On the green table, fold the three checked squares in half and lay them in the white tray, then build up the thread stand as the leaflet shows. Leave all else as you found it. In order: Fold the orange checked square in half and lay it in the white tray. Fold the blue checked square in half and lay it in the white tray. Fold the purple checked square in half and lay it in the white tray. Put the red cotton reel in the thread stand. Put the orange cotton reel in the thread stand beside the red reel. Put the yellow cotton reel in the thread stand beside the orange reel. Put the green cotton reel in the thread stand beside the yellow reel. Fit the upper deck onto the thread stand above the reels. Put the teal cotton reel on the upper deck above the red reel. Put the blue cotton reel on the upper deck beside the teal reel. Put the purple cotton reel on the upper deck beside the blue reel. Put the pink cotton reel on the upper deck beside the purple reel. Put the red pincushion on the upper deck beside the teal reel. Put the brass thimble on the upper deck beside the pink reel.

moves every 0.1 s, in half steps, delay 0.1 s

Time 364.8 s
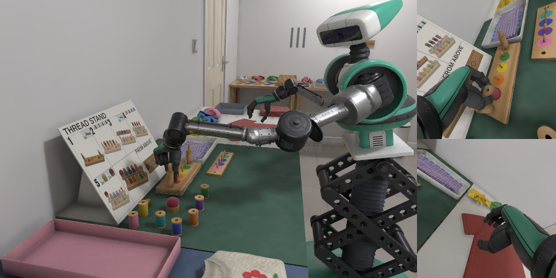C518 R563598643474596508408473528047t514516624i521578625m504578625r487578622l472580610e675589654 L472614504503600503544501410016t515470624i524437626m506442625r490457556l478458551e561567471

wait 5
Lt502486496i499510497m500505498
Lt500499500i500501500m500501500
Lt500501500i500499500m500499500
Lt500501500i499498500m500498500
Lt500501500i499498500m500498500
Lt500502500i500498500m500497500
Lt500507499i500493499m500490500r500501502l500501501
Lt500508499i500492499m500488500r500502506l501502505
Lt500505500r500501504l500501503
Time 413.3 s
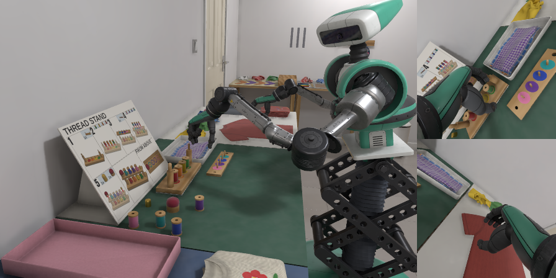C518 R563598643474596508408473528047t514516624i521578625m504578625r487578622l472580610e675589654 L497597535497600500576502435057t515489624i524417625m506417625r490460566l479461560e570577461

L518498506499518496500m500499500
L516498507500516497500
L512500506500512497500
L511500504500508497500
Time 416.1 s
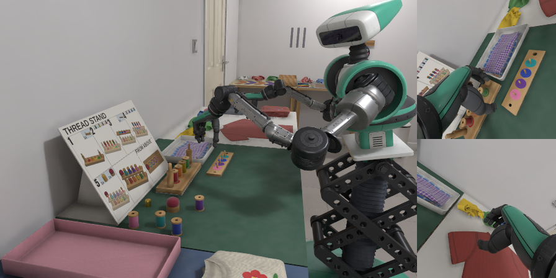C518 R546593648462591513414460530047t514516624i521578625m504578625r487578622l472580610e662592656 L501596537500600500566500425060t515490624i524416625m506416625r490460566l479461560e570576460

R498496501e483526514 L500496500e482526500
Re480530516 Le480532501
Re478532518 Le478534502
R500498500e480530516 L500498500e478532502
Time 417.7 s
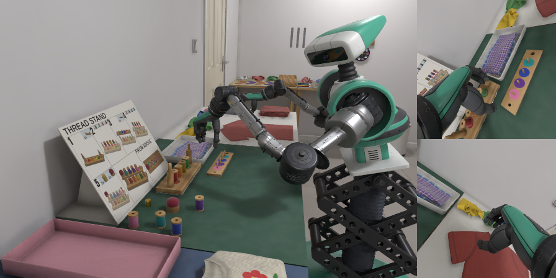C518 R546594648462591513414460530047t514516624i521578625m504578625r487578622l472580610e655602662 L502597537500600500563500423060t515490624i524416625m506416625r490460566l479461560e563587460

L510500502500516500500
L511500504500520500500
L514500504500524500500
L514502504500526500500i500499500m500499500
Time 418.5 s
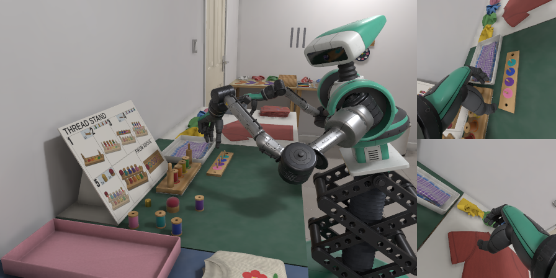C518 R546594648462591513414460530047t514516624i521578625m504578625r487578622l472580610e655602662 L507597539500600499534500406062t515491624i524415625m506415625r490460566l479461560e563587461

L516504507500538500500
L516502510500538500500t500501500i500499500
L515504509499536498500
L515504509499536498500m500499500
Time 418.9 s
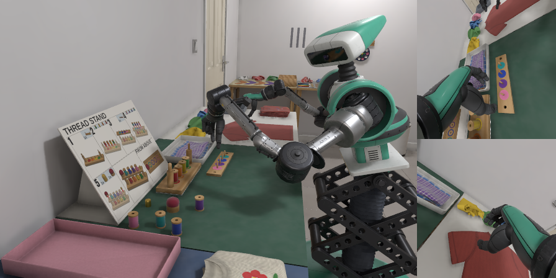C518 R546594648462591513414460530047t514516624i521578625m504578625r487578622l472580610e655602662 L510598541499600500509500400063t515492624i524414625m506414625r490460566l479461560e561588464

L515504509500538500500
L512504508500538500500t500501500i500499500
L512504508500536500500
L510506510499536498500
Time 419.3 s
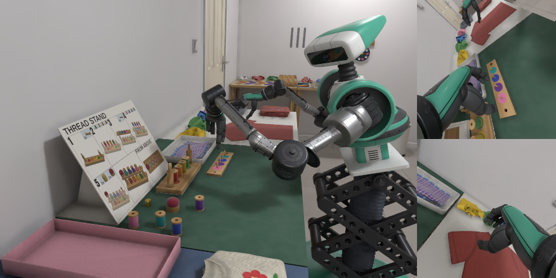C518 R546594648462591513414460530047t514516624i521578625m504578625r487578622l472580610e655602662 L513599543500600500483500401064t515493624i524414625m506413625r490460566l479461560e559587468

L510506510500538500500
L510506510500538500500m500499500
L510506510500536500500
L510504510499536498500t500501500i500499500
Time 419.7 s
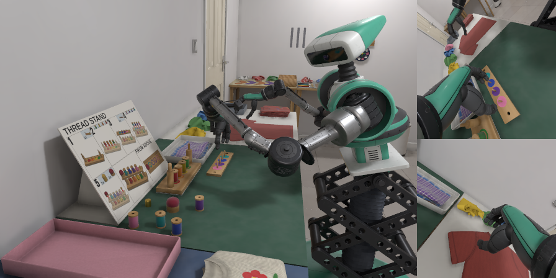C518 R546594648462591513414460530047t514516624i521578625m504578625r487578622l472580610e655602662 L515600544500600500458500409065t515493624i524413625m507413625r490460566l479461560e557587473

L509504511499538498500e485482520
L508506509500538500500e484474515
L508506509500536500500e484470513
L508506509500536500500m500499500e485470517
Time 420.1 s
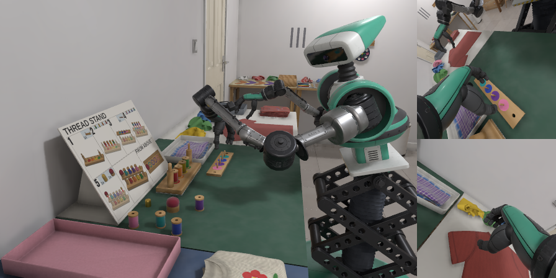C518 R546594648462591513414460530047t514516624i521578625m504578625r487578622l472580610e655602662 L516601547500600500436500423066t515494624i524413625m507413625r490460566l479461560e554584477

L506506511500536500500e485470520
L504506512500538500500e485472523
L506506513500538500500e486472527
L506508513500536500500t500501500i500499500e487472529
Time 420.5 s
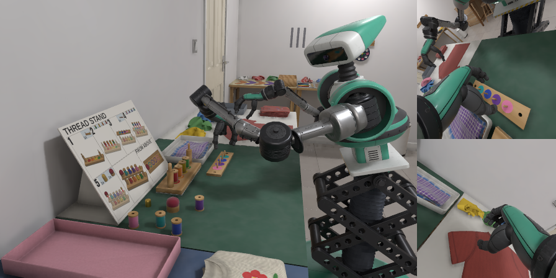C518 R546594648462591513414460530047t514516624i521578625m504578625r487578622l472580610e655602662 L518603549500600500418500443067t515494624i524413625m507412625r490460566l479461560e551578481

L503506513500536500500e488470530
L503510513500536500500e488470533
L501510514500538500500e489472534
L499510514500538500500t500501500m500499500e491472536
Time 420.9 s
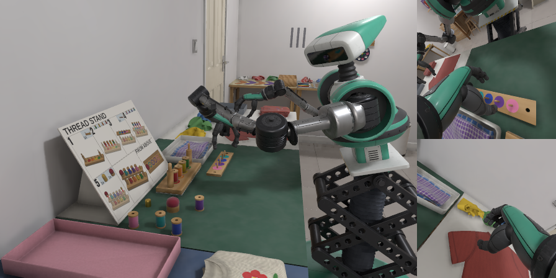C518 R546594648462591513414460530047t514516624i521578625m504578625r487578622l472580610e655602662 L518604552500600500406500465068t515494624i524412625m507412625r490460566l479461560e549572487

L499514514500536500500e492474538
L497514513500536500500e495474538
L497514513500536500500e498476538
L496516511500534500500i500499500e498476538
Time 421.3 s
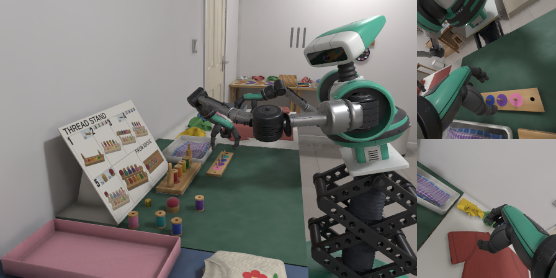C518 R546594648462591513414460530047t514516624i521578625m504578625r487578622l472580610e655602662 L518607554500600500400500490069t515495624i524412625m507411625r490460566l479461560e547567494

L496516508498530501500e499474534
L495516507498528501500e501476533
L495520507500526500500e501484533
L494526508500522500500e501494533
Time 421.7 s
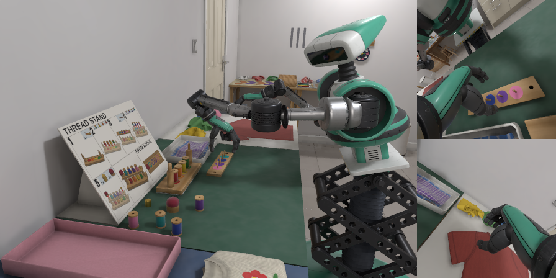C518 R546594648462591513414460530047t514516624i521578625m504578625r487578622l472580610e655602662 L517610556500600500401500512069t515495624i524411625m507411625r490460566l479461560e547562501

L492528509500518500500e504500530
L491524508500516500500e506502529
L494520505500514500500e506504523
L497516503498510501500e503502516
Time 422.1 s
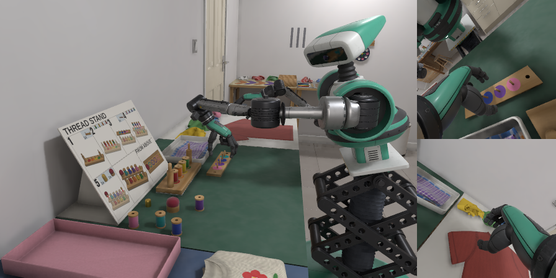C518 R546594648462591513414460530047t514516624i521578625m504578625r487578622l472580610e655602662 L515616558501600500403501524069t515495624i524411625m507411625r490460566l479461560e548561508

L498508501
hold
L500500500501500502500
L501500502
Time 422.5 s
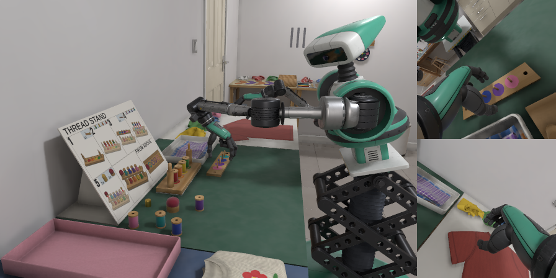C518 R546594648462591513414460530047t514516624i521578625m504578625r487578622l472580610e655602662 L515618558500600499404501527069t515495624i524411625m507411625r490460566l479461560e548562510

hold
L501500502t500498500i500503500m500501500
L501506502t500493500i500505500m500504500r500500498l500499498
L501510502t500498500i500502500m500501500r500500499l500499500
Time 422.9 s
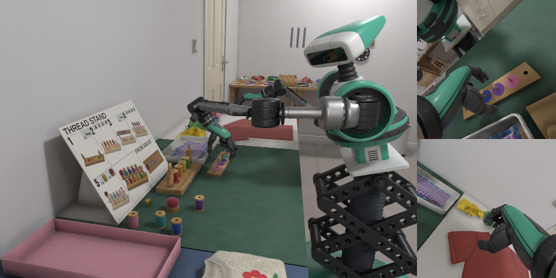C518 R546594648462591513414460530047t514516624i521578625m504578625r487578622l472580610e655602662 L515618558500600500404500527068t515494624i524412625m507411625r490460566l479461560e548562510

L501512502t500501500i500499500r500500501
L501512502r500500501
L500512500
L500512500
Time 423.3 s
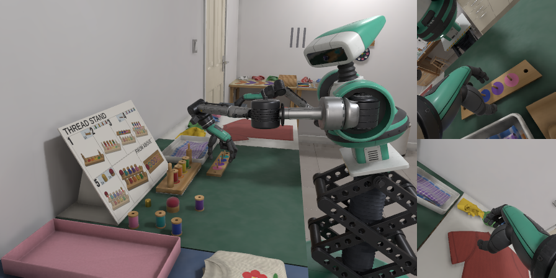C518 R546594648462591513414460530047t514516624i521578625m504578625r487578622l472580610e655602662 L515620559500600500404500527066t515493624i524413625m507412625r490460566l478460560e548563510

L500510500
L500508500
L500506500
L502504499
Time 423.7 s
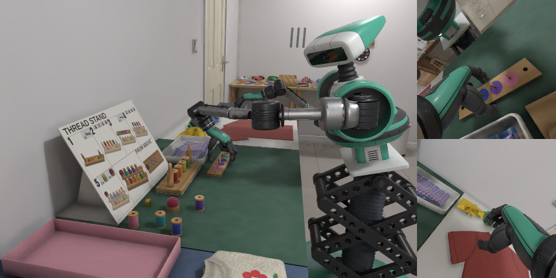C518 R546594648462591513414460530047t514516624i521578625m504578625r487578622l472580610e655602662 L515622559500600500404500527066t515494624i524413625m507412625r490460566l478460560e548564511

L502504499
hold
L500504500
hold
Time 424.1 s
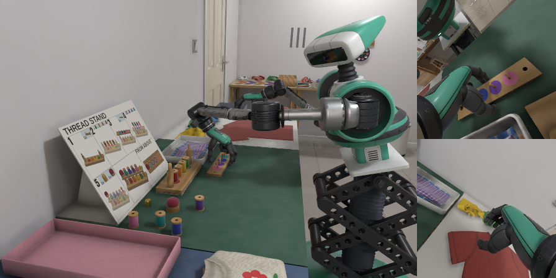C518 R546594648462591513414460530047t514516624i521578625m504578625r487578622l472580610e655602662 L515623558500600500404500527066t515494624i524413625m507412625r490460566l478460560e548564511

L500504500
L500500500
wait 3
Lm499500501
hold
Lt500496500i500505501m500504501
Lt500495500i500506500m500505500
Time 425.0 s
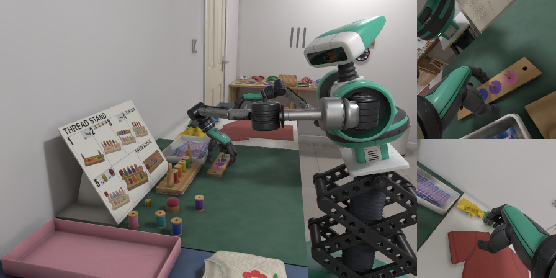C518 R546594648462591513414460530047t514516624i521578625m504578625r487578622l472580610e655602662 L515623558500600500404500528066t515494624i524413625m506412625r490460566l478460560e548565511

hold
L500500500500500500500t500496500i500505500m500505500
Lt500496500i500499500m500505500
Lt500496500i500499500m500505500
